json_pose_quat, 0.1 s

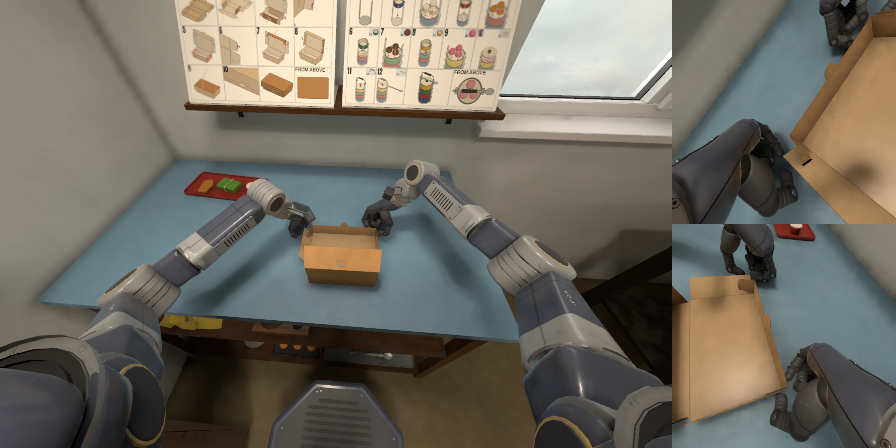R 581 -90 11, -43 -1 -90, 61 73 -30, 9, tips 17 30 106, 18 65 108, 6 43 74, -10 40 66, -21 39 59. L 580 155 5, -9 7 -99, -92 37 11, 10, tips 17 -30 106, 17 -65 108, 6 -43 74, -9 -40 65, -21 -39 59. Base. Head 4 48. Camera 113 6 574, 67 5 -74, 7 -100 0
{"right": {"position": [0.581, -0.090, 0.011], "rotation": [0.202, -0.356, -0.908, 0.085], "gripper": 0.009, "thumb": [0.017, 0.030, 0.106], "index": [0.018, 0.065, 0.108], "middle": [0.006, 0.043, 0.074], "ring": [-0.010, 0.040, 0.066], "little": [-0.021, 0.039, 0.059]}, "left": {"position": [0.580, 0.155, 0.005], "rotation": [0.021, 0.559, -0.827, -0.053], "gripper": 0.010, "thumb": [0.017, -0.030, 0.106], "index": [0.017, -0.065, 0.108], "middle": [0.006, -0.043, 0.074], "ring": [-0.009, -0.040, 0.065], "little": [-0.021, -0.039, 0.059]}, "base": [0.000, 0.000, 0.000], "head": [0.071, 0.836]}

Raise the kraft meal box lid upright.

{"right": {"position": [0.579, -0.087, 0.011], "index": [0.017, 0.064, 0.107]}, "left": {"position": [0.580, 0.147, 0.005], "rotation": [0.020, 0.558, -0.828, -0.053], "thumb": [0.017, -0.029, 0.107], "middle": [0.006, -0.044, 0.073]}}
